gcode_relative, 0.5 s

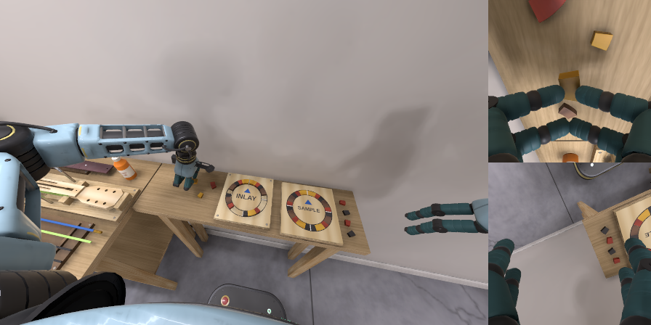R 294 -372 208, 0 0 -100, 42 91 0, 112, tips 19 -66 131, 19 66 131, -19 66 131, -19 -66 131. L 446 281 44, 1 21 -98, -100 4 0, 8, tips 18 12 109, 19 -12 109, -19 -7 108, -19 6 108. Base. Camera 130 13 547, 65 12 -75, 17 -98 0

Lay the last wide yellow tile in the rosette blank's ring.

T1 G91 G1 X0.2 Y-0.3 Z-0.2
T2 G91 G1 X-41.5 Y-109.2 Z-1.3 A0.0 B0.0 C-15.9 S0.0
T2 M100 (thumb) 0.0 -1.2 -0.2
T2 M100 (index) 0.0 1.8 -1.5
T2 M100 (middle) 0.0 2.9 -1.8
T2 M100 (ring) 0.0 -2.7 -1.3
